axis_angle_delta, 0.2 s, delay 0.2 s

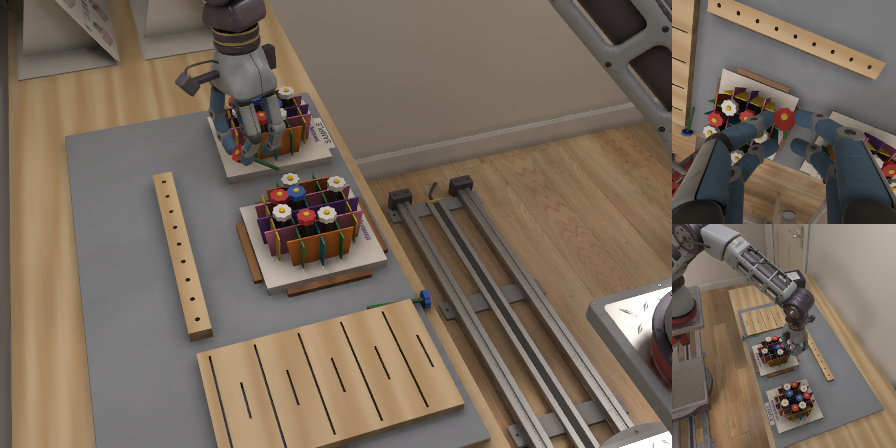R 720 -468 148, 0 11 -99, 37 -92 -10, 20, tips 18 -17 147, 18 19 147, -18 15 146, -18 -14 146. Base. Camera 862 334 777, -23 -68 -70, -95 32 0

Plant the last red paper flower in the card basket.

position: -5.8 2.8 3.1; rotation: 0.00 -0.79 -0.61 34.0; gripper: 1.6; thumb: 0.0 0.2 0.0; index: 0.0 -0.2 -0.1; middle: 0.0 -0.1 0.0; ring: 0.0 0.1 0.0
base: 0.0 0.0 0.0
